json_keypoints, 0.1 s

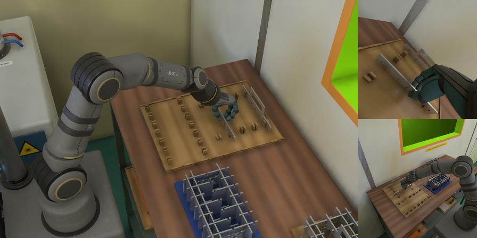R 545 155 33, 1 0 -100, 100 0 1, 10, tips 13 28 105, 18 51 105, 3 51 105. Base. Camera 116 -702 1015, 22 65 -72, 95 -32 0
{"arm": {"points": [543.8, 154.2, 152.9, 529.8, 154.6, 32.7, 560.2, 154.7, 33.0], "thumb": [12.9, 27.7, 104.5], "index": [17.9, 50.6, 104.9], "middle": [3.1, 50.9, 104.9]}, "base": [0.0, 0.0, 0.000]}

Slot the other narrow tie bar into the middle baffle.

{"arm": {"points": [543.8, 154.2, 152.9, 533.8, 154.6, 32.8, 556.3, 154.6, 33.1], "thumb": [12.9, 32.7, 104.5], "index": [18.0, 46.6, 104.9], "middle": [3.1, 46.9, 104.9]}, "base": [0.1, 0.0, 0.000]}
